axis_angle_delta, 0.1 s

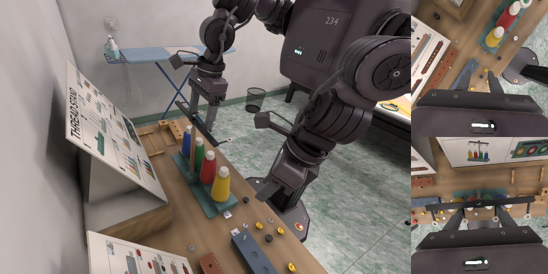R 539 20 257, 13 -1 -99, 2 -100 1, 77. L 499 258 202, 13 -23 -97, -86 -50 0, 39. Base. Camera 766 429 539, -42 -69 -60, -88 48 7

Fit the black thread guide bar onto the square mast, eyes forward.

right position: 0.0 0.1 -0.5; rotation: 0.31 -0.94 0.11 0.1; gripper: 7.2
left position: 0.0 0.0 0.0
base: 0.0 0.0 0.0
